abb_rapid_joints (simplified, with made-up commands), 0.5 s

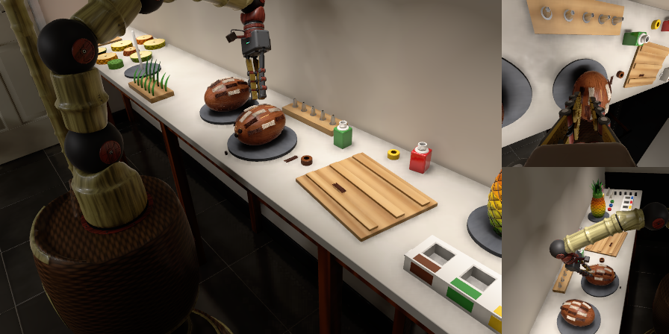R joints -27 5 57 51 -18 93 23, 538 161 986, -22 -47 -86, 18 -88 43, 18. Torso joints 123. Base. Camera 40 -921 1510, 31 77 -55, 89 -44 -11
MoveAbsJ [-26.9,4.7,57.0,50.7,-18.4,92.7,22.6], v10, fine, tool0;
g_MoveTo 17.9;
Set_torso [123.2];
Set_base [0.0,0.0,0.0];

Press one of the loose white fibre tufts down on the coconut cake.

MoveAbsJ [-28.1,-5.7,59.7,58.4,-19.4,85.1,6.4], v100, fine, tool0;
g_MoveTo 39.9;
Set_base [0.0,0.1,0.0];
